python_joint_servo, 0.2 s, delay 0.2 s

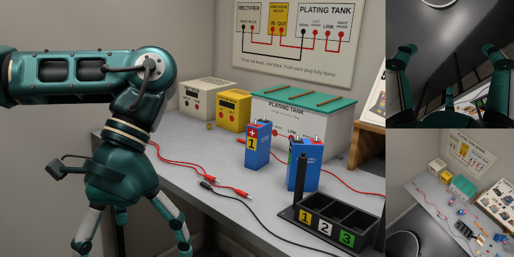R joints 44 21 70 -32 -114 -55, 318 -302 107, 3 -3 -100, 100 8 3, 139, tips 0 -78 153, 67 39 153, -67 39 153. Torso joints 823. Base. Camera 97 -644 437, 67 66 -35, 70 -71 0
arm.servo_j([0.762, 0.366, 1.217, -0.554, -1.986, -0.955])
arm.gripper.move(0.139)
arm.move_thumb(0.000, -0.078, 0.153)
arm.move_index(0.067, 0.039, 0.153)
arm.move_middle(-0.067, 0.039, 0.153)
torso.move(0.823)
base.move(0.000, 0.000, 0.000)

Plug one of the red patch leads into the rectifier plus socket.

arm.servo_j([0.572, 0.364, 1.384, -0.719, -1.903, -1.304])
arm.gripper.move(0.110)
arm.move_thumb(0.000, -0.066, 0.153)
arm.move_index(0.052, 0.031, 0.153)
arm.move_middle(-0.053, 0.031, 0.153)
